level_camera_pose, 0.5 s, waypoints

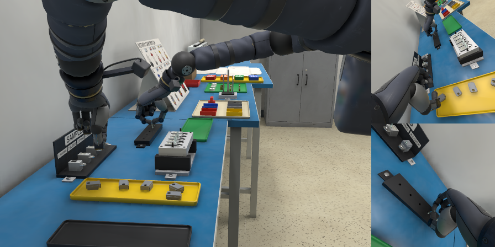R -110 304 1146, 1 97 24, -100 0 6, 0, tips 17 37 106, 20 53 107, 7 44 67, -9 40 59, -21 39 53. L -173 241 730, 0 100 0, 13 0 -99, 10, tips 18 -29 107, 17 -65 108, 6 -44 74, -10 -41 66, -21 -39 59. Base. Camera 331, 0 26 97, 100 1 0
R472576537501597524400500506000t500500500i500500500m500500500r500500500l500500500 L457560432500600500513500401010t500500500i500500500m500500500r500500500l500500500 B500500500

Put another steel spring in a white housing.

R476563527490596525401488507000t500502499i500498498m500501497r499503498l500502498 L457560432500600500513500401011m500499499
